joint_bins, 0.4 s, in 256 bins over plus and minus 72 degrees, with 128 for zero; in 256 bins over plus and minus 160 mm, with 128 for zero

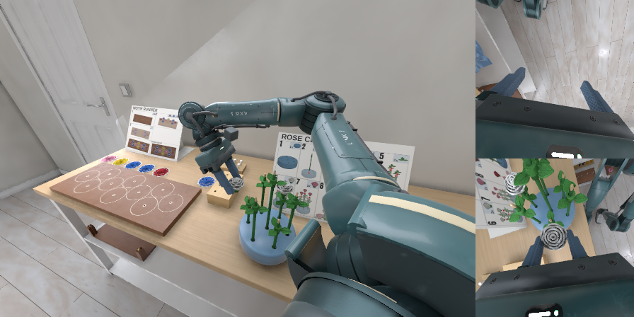R joints 115 51 -109 103 -62 115 -153, 360 -290 199, -45 -21 -87, -41 91 0, 45. L joints 126 79 -110 124 -75 99 -134, 338 331 189, 0 0 -100, 0 100 0, 110. Torso joints 326. Base. Head -43 30. Camera 96 -62 480, 64 -59 -50, -68 -73 0

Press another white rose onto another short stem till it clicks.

132 127 123 129 129 126 124 81 128 128 128 128 128 128 128 255 127 128 128 128 128 128
